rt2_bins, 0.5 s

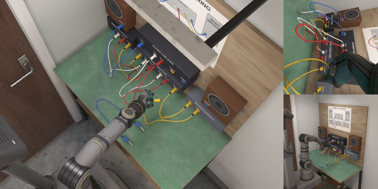R 513 99 204, 53 -33 -78, 68 71 17, 0, tips 13 31 91, 16 45 93, 6 38 53. Base. Camera 106 -277 1593, 26 29 -92, 74 -67 0

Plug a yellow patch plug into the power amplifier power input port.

0 149 140 143 135 117 197 255 128 128 128 128 128 128 128 128 128 128 128 128
